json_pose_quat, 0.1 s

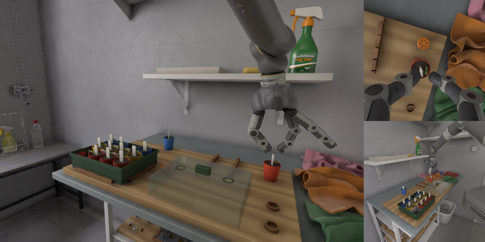R 786 77 130, 21 1 -98, 75 -64 16, 13, tips 0 -19 176, 30 125 157, 0 17 178, -30 124 157. Base. Camera 326 -269 294, 42 89 -19, 91 -42 3
{"arm": {"position": [0.786, 0.077, 0.130], "rotation": [0.043, 0.900, 0.424, 0.097], "gripper": 0.013, "thumb": [0.000, -0.019, 0.176], "index": [0.030, 0.125, 0.157], "middle": [0.000, 0.017, 0.178], "ring": [-0.030, 0.124, 0.157]}, "base": [0.000, 0.000, 0.000]}

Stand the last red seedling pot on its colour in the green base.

{"arm": {"position": [0.785, 0.077, 0.110], "rotation": [0.042, 0.897, 0.430, 0.098], "thumb": [0.000, -0.020, 0.176], "index": [0.030, 0.124, 0.157]}}
